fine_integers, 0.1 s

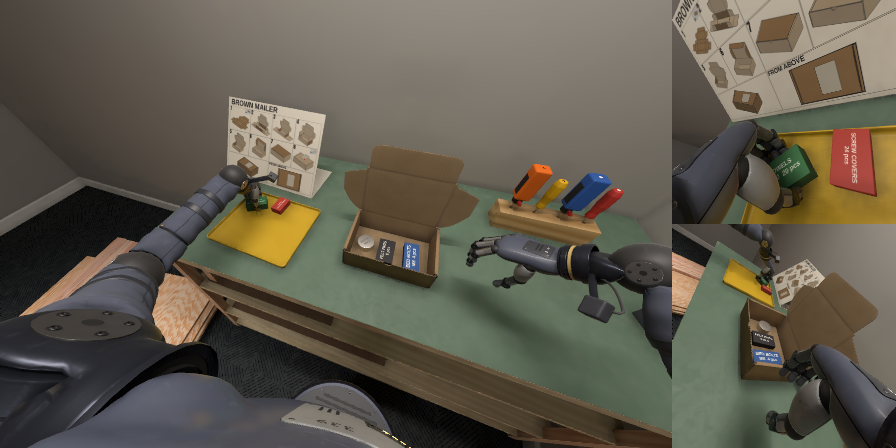R 474 -209 1024, 8 15 -98, 49 85 18, 49, tips 15 14 124, 21 79 125, 4 79 126, -12 79 121, -27 82 109. L 608 502 903, 3 2 -100, -86 -51 -3, 43, tips 15 -14 125, 21 -72 126, 4 -73 125, -13 -70 122, -27 -73 109. Base. Head 19 49. Camera 124 26 1475, 62 22 -75, 33 -94 0
47446,-20922,102360,8035,29840,2663,4941,1458,1439,12401,2137,7887,12537,361,7873,12556,-1248,7950,12135,-2743,8161,10934,60843,50181,90314,-27043,15372,-220,4268,1545,-1436,12470,2096,-7152,12574,391,-7256,12505,-1279,-7040,12214,-2742,-7324,10948,0,0,0,3353,8492

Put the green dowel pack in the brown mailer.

47436,-20922,102369,8035,29839,2665,4926,1465,1448,12402,2134,7891,12535,365,7865,12557,-1245,7966,12138,-2783,8177,10933,60839,50185,90294,-27044,15371,-217,2494,1645,-3836,11970,2096,-6352,12374,391,-6656,12405,-1279,-6740,12114,-2740,-6881,10944,-9,1,-1,3342,8492
